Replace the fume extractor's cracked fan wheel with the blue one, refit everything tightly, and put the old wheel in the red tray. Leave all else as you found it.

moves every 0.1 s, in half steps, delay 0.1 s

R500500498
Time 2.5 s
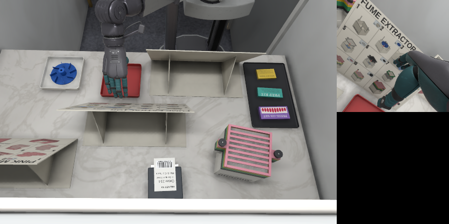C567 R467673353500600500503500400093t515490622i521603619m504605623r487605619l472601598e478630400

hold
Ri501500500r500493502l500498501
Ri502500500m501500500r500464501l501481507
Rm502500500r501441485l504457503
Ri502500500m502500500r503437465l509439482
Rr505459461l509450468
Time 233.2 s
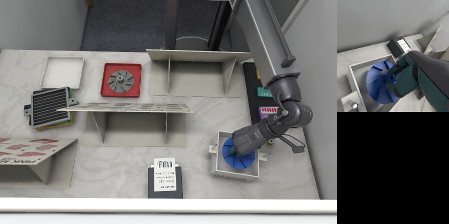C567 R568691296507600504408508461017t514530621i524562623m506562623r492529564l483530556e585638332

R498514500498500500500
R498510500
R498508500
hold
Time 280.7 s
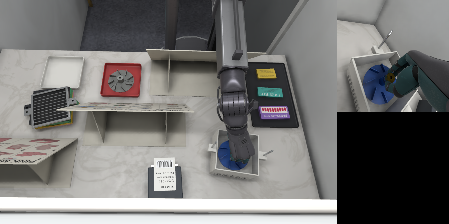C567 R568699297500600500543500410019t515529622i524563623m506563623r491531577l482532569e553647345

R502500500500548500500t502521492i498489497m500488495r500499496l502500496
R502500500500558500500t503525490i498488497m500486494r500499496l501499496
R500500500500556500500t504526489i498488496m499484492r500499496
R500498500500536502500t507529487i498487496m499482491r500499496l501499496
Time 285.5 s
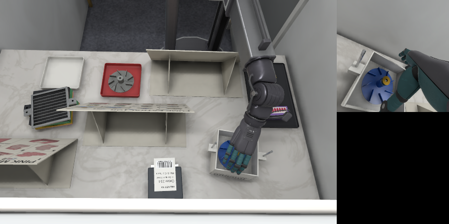C567 R569692297500600500465500406093t514464605i522630600m504630604r488626604l466619583e572641349

R484476507500498500500t501504503i500494506m500493507r500496504l504496505
R463452517500496498500t500508505i500490509m500489510r500490509l503492509
R439442526500494498500t500509508i500489509m500489509r500489509l502491509
R421444534500492498500t500512508i500488508m500489508r500489508l501490509
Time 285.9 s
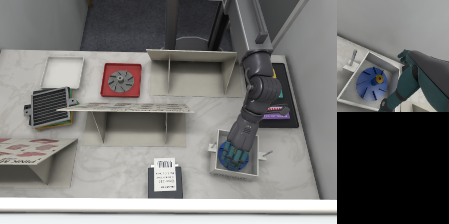C567 R564685299501600500467500406093t515468609i521623606m504623611r488623608l471615588e569636351

R415446537500490496500t500512508i500489508m500489508r500491506l501495504
R413446537500490496500t500511506i500496503m500495503r500494504l500496503
R413446537502492496500t500508504i500497503m500495503r500496503
R415448537502492496500t500504502i500498501m500499500
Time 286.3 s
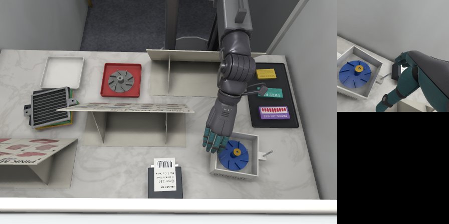C567 R546673307504600500473501404093t515482619i521612614m504612619r488613615l472607594e551626359

R413446537500490498500t500499500i500495502m500496501
R413448535500490498500t500493496i500497501m500499500
R411452535502492496500t500499499m500499501
R409456533502492496500t500505501m500501500
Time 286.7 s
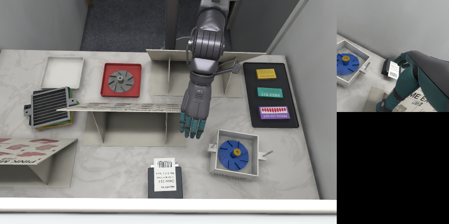C567 R527661316506600500481501402093t515481618i521608616m504610620r488611617l471606595e533616367

R407458533500492498500t500522505i500493502m500496501
R403460533500492498500t500500499i500501500m500501500
R403468531502492496500t500498499m500501500
R401470527502494496500t500507501i500497501m500497501
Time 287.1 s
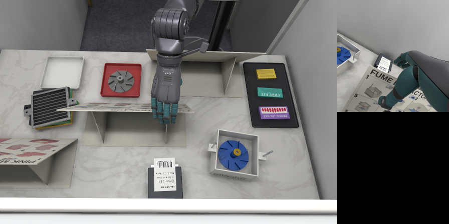C567 R506652323508600501487502401093t515491621i521606617m504609620r488611617l471606595e514608373

R399474525502494496500t500496499i500501500m500501500
R397480525502494496500t500496499
R395486523502494496500m500502499
R395490523500494496500
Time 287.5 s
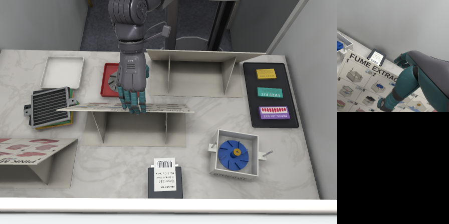C567 R484647329511599502492503400093t515487620i521608616m504610620r488611617l471606595e492603377

R395492523500496496500
R395496523502496496500
R395498523502496496500
R395502523502498494500
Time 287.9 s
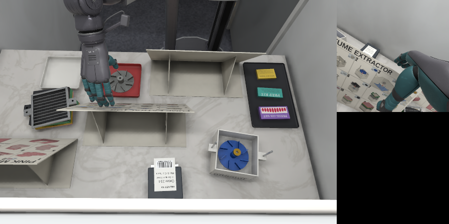C567 R461646334515599503496504400093t515485619i521609616m504610620r488611617l471606595e470601380

R399506525502498492500
R401510527502498492500
R415512523502500494500
R433512520502502496500
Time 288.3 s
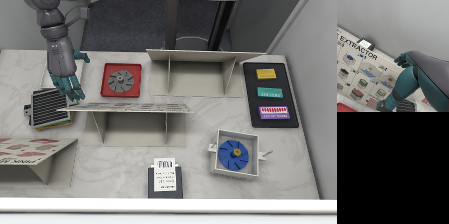C567 R440647340521598505498505400093t515485619i521609616m504610620r488611617l471606595e446602383

R464506511502500498500
hold
R502500498
hold
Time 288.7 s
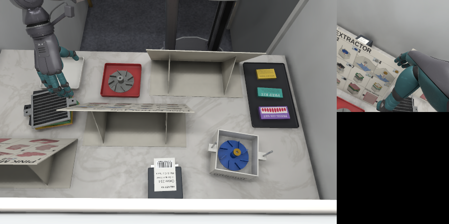C567 R433648342522597506498506400093t515485619i521609616m504610620r488611617l471606595e437603384

hold
hold
R502500498
R504500496
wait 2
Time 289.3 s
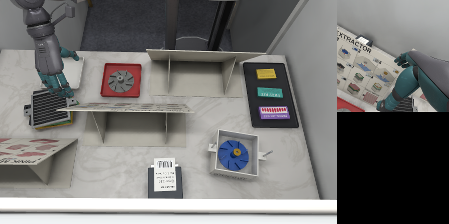C567 R433648342522597506498506400093t515485619i521609616m504610620r488611617l471606595e437603384

hold
B500497500
B500486500
B499472500
B498460500
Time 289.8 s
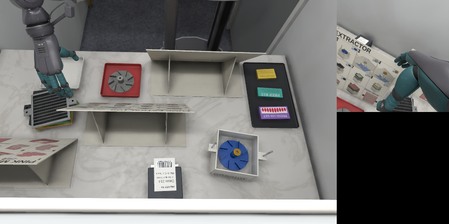C567 R432648342522597506498506400093t515485619i521609616m504610620r488611617l471606595e435603384

R492504500 B498455501
B499456501
B499464500
B499477500
